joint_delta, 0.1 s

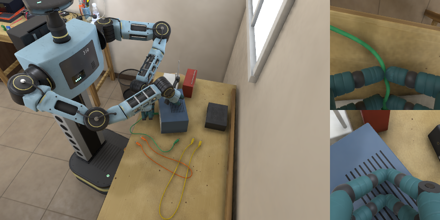R joints 64 -9 -69 63 -116 67 -114, 487 212 128, 9 53 -84, 100 -8 6, 0, tips 19 -3 130, 19 7 131, -19 5 130, -19 -5 129. L joints 88 37 -122 123 57 -69 30, 371 130 13, 21 8 -97, -40 92 -1, 0, tips 19 8 109, 19 -8 109, -19 -9 110, -19 9 109. Torso joints 706. Base. Camera 766 -495 946, -28 58 -77, 89 46 2

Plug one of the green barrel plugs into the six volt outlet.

R492501498492502496495500t500513493i500478488m500480489r500518491 L504508501488508508481500t500493495i500510493m500511492r500490493 B500500500
